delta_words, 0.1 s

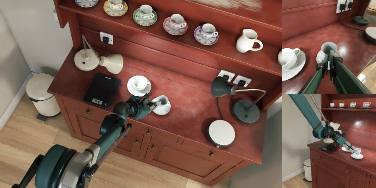R 191 1377 688, 63 64 44, 58 0 -82, 4. Camera 1475, 7 88 48, 100 -8 0

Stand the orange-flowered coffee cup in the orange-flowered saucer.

R left 2 down 10 tipleft 1 close 4
